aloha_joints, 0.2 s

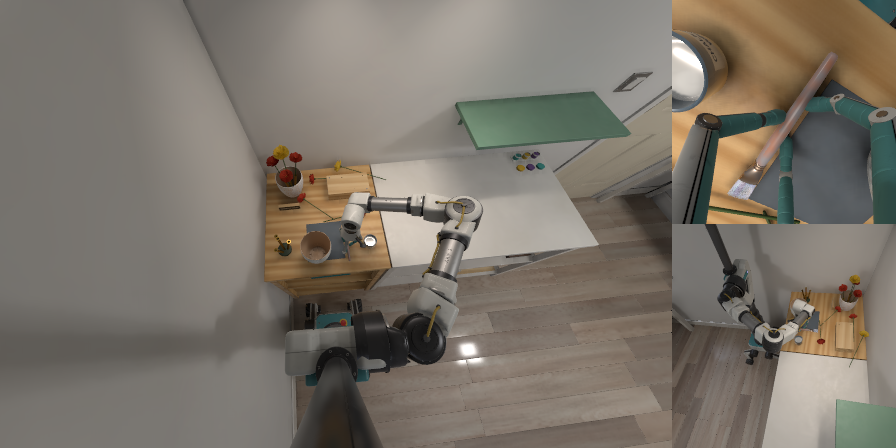R joints 94 39 -112 108 -96 70 157, 431 -98 816, -1 0 -100, -5 100 0, 30, tips 0 -3 198, 26 16 200, -25 18 201. Torso joints 350. Base. Camera 71 -12 1853, 42 -3 -91, -8 -100 0
[1.632, 0.674, -1.950, 1.888, -1.668, 1.224, 2.748, 0.17, 0.000, -0.003, 0.198, 0.026, 0.016, 0.200, -0.025, 0.018, 0.201, 0.350, 0.000, 0.000, 0.000]

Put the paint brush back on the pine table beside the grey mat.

[1.629, 0.676, -1.951, 1.889, -1.673, 1.220, 2.749, 0.19, 0.000, 0.016, 0.190, 0.025, 0.001, 0.198, -0.027, 0.006, 0.200, 0.350, 0.000, 0.000, 0.000]
